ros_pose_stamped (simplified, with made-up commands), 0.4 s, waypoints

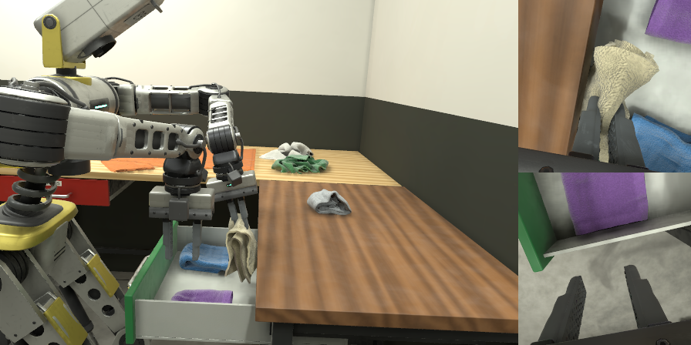R 337 -234 856, 0 0 -100, 100 -2 0, 39. L 442 -22 838, 25 -1 -97, -97 2 -25, 9. Base. Camera 455 -966 1184, 2 97 -22, 100 -1 5
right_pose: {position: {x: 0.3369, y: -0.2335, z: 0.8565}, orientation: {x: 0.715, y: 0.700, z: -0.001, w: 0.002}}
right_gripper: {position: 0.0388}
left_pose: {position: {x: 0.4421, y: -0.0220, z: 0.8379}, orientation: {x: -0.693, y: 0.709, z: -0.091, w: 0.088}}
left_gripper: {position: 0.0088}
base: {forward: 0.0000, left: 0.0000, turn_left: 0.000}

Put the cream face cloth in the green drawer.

right_pose: {position: {x: 0.3368, y: -0.2335, z: 0.8564}, orientation: {x: 0.714, y: 0.700, z: -0.002, w: 0.002}}
left_pose: {position: {x: 0.4535, y: -0.0219, z: 0.8055}, orientation: {x: -0.686, y: 0.701, z: -0.138, w: 0.136}}
left_gripper: {position: 0.0043}
base: {forward: -0.0002, left: 0.0000, turn_left: 0.000}
